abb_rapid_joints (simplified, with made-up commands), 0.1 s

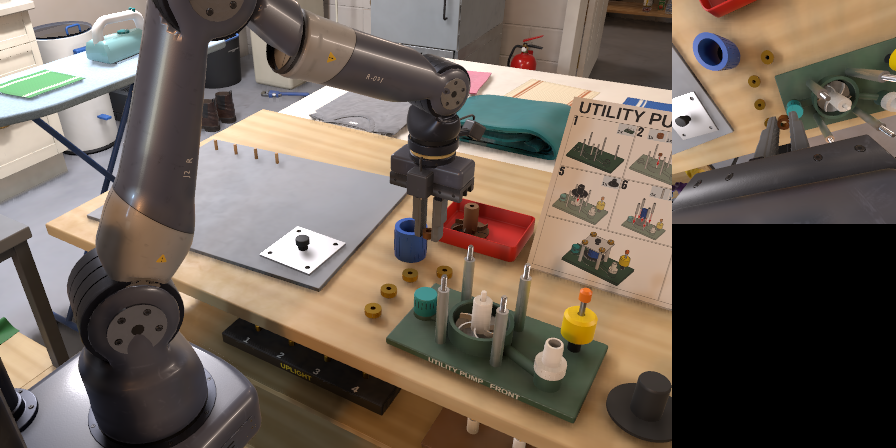R joints 28 28 86 0 66 -26, 449 -207 149, 0 0 -100, -4 -100 0, 17. Torso joints 487. Base. Camera -275 -528 651, 70 47 -53, 54 -84 -4
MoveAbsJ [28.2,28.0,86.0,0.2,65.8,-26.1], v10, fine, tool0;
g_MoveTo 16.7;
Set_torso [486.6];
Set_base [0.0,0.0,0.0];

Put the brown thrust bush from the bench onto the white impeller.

MoveAbsJ [34.6,28.4,81.7,-0.1,69.8,-32.4], v400, fine, tool0;
g_MoveTo 0.0;
